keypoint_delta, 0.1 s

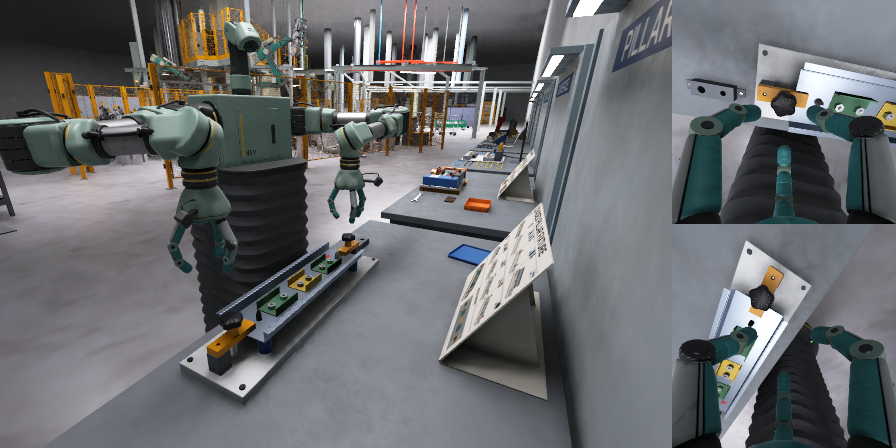R -243 278 575, 0 100 0, -88 0 48, 70, tips 0 -43 146, 38 21 146, -37 21 146. L 42 311 974, 0 100 0, 21 0 -98, 60, tips 0 37 146, 33 -19 146, -34 -19 146. Base. Camera 492, 0 33 94, 100 -1 0

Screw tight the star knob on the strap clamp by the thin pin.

R466464534503502499495500503t500500500i501501500m500500500 L500500500499500504501500496t500500500i500500500m500500500 B500500500
